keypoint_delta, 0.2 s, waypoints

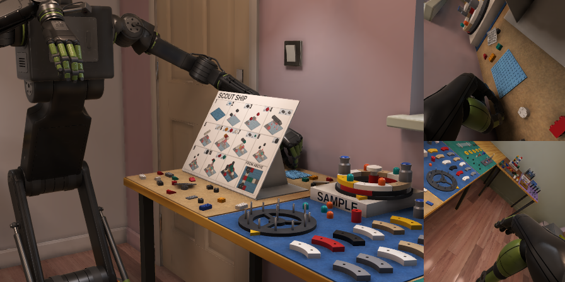R -352 69 1342, 0 100 0, 57 0 -82, 96, tips 15 -12 123, 21 106 124, 4 106 125, -13 107 122, -28 104 102. L 268 396 1797, 26 95 18, -57 0 82, 9, tips 15 -30 124, 16 -63 126, 6 -44 66, -10 -41 57, -21 -40 52. Base. Camera 416, 0 17 98, 100 1 0

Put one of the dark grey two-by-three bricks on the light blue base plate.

R499500500501500500501500500 L503492486506501491495501505t501493498i501507498m500500499r500499499l500500499 B500500500
